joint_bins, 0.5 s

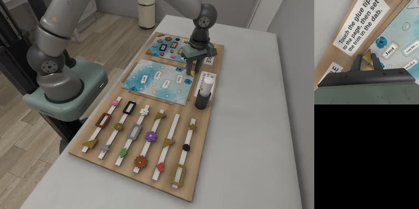R joints -51 38 -39 90 26 61 51, 547 236 33, 0 0 -100, -71 -70 0, 32. Torso joints 369. Camera 592 -349 503, -21 59 -78, 94 34 1

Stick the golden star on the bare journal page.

129 119 125 128 122 135 126 74 128
